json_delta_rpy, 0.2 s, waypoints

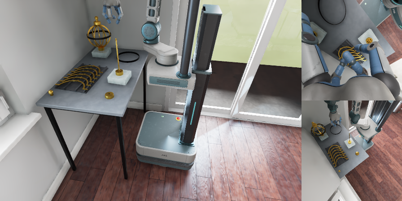R 445 -90 1117, 0 0 -100, 0 100 0, 88, tips 0 -126 136, 26 0 158, 0 -19 131, -26 0 158. Base. Camera -45 1116 1457, 14 -77 -62, -98 -20 2

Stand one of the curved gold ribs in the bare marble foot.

{"arm": {"position": {"x": 0.1, "y": 0.0, "z": 0.1}, "grip": 0.53, "thumb": {"thumb_x": 0.0, "thumb_y": -0.2, "thumb_z": -0.2}, "index": {"index_x": -0.4, "index_y": 0.0, "index_z": -0.1}, "middle": {"middle_x": 0.0, "middle_y": -4.0, "middle_z": -7.0}, "ring": {"ring_x": 0.4, "ring_y": 0.0, "ring_z": -0.1}}}
